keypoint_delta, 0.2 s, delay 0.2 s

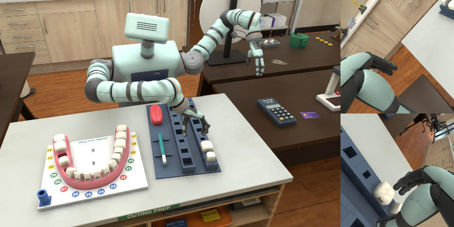R 91 624 753, 3 98 -21, 98 1 18, 53, tips 12 6 105, 18 72 106, 4 73 105. L 363 513 1055, 0 100 0, -26 0 97, 81, tips 13 10 103, 18 -89 104, 3 -90 105. Base. Camera 733, 0 58 81, 100 0 0

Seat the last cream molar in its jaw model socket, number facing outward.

R549515500498500494508498492t500500500i500500500m500500500 L500500500500500500500500500 B500500500
